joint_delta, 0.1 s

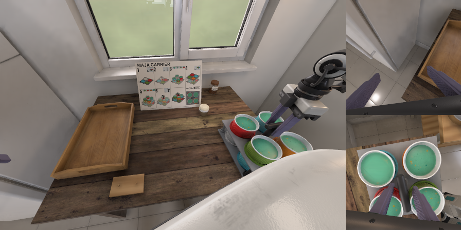R joints 80 114 -78 118 -85 91 128, 242 -531 169, -1 0 -100, -83 56 1, 50. L joints 41 82 -27 132 -114 92 65, 434 404 232, 48 21 -85, 39 -92 0, 128. Torso joints 335. Base. Camera 144 -33 546, 64 -29 -72, -41 -91 0

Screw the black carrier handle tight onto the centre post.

R505496549492522548501500
